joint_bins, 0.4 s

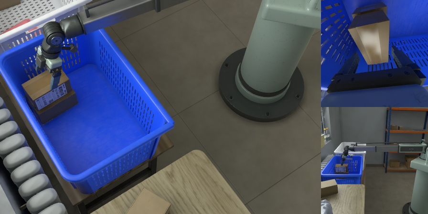R joints -35 86 252 249 5 -68 -15, 916 627 728, 22 25 -94, -76 65 0, 94. Camera 352 1481 2202, 7 -48 -87, -98 -19 3

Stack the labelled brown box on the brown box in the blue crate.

129 145 123 123 128 111 129 255
